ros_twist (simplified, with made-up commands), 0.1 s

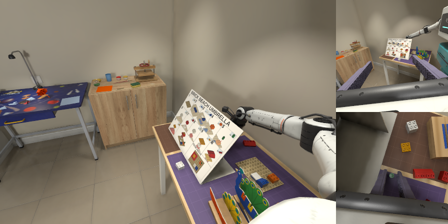R 475 -679 26, 38 -6 -92, -16 -99 0, 32. L 377 272 377, 28 -95 -16, -96 -29 4, 128. Base. Head -37 32. Camera 141 -54 620, 68 -51 -53, -60 -80 0

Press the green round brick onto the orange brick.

right_twist: {linear: {x: 0.000, y: 0.000, z: 0.000}, angular: {x: 0.00, y: 0.00, z: 0.00}}
right_gripper: {position: 0.032}
left_twist: {linear: {x: 0.000, y: 0.000, z: 0.000}, angular: {x: 0.00, y: 0.00, z: 0.00}}
left_gripper: {position: 0.128}
cmd_vel: {linear: {x: 0.000, y: 0.000}, angular: {z: 0.00}}
head: {pan: 0.00, tilt: 0.00}
